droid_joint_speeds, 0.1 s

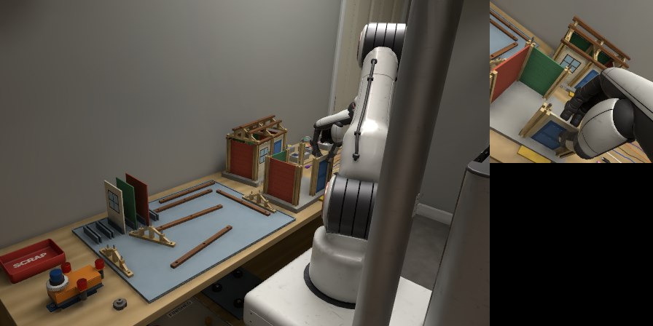R joints 67 31 88 28 66 -111, 435 -518 158, 4 2 -100, 100 3 4, 16, tips 21 48 177, 34 85 178, 9 85 178, -14 58 91, -30 56 84. Torso joints 580. Base. Camera -208 623 616, 63 -69 -36, -73 -68 4

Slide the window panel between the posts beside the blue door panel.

[0.00, -0.07, -0.05, -0.09, 0.10, 0.07, 0.88, 0.000, 0.000, 0.000, 0.000, 0.000, 0.000, 0.000, 0.000, 0.000, 0.000, 0.000, 0.000, 0.000, 0.000, 0.000, 0.000, 0.000, 0.000, 0.00]
